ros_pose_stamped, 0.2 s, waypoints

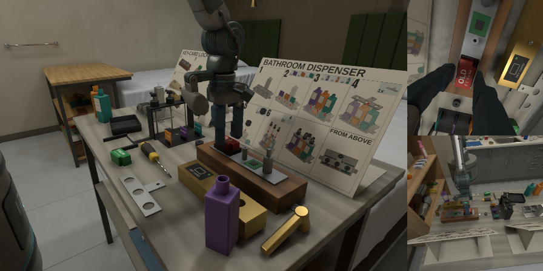R 612 -35 87, -1 0 -100, -99 11 1, 41. Camera 195 -447 357, 60 69 -40, 75 -66 -2
pose: {position: {x: 0.6121, y: -0.0348, z: 0.0871}, orientation: {x: 0.668, y: -0.744, z: 0.000, w: 0.004}}
gripper: {position: 0.0413}

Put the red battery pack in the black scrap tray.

pose: {position: {x: 0.6158, y: -0.0349, z: 0.0783}, orientation: {x: 0.668, y: -0.744, z: -0.001, w: 0.002}}
